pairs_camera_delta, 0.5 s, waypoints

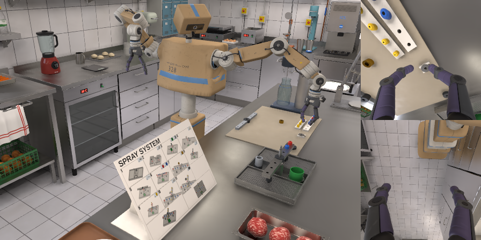R -264 -298 1889, -1 92 40, 83 23 -51, 126, tips 0 -74 146, 0 74 147. L 698 8 1726, -10 93 36, 43 37 -83, 31, tips 0 24 145, 0 -23 147. Base. Camera 774, 1 -92 -40

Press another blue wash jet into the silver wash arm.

R: position x=+1 y=-1 z=+1 rotation rx=-0.1 ry=+0.0 rz=+0.0 | L: position x=+1 y=-1 z=+1 rotation rx=-0.1 ry=+0.0 rz=+0.0 grip=+1 thumb thumb_x=+0 thumb_y=+0 thumb_z=+0 index index_x=+0 index_y=+0 index_z=+0 | base forward=-114 left=+1 turn_left=+0.0
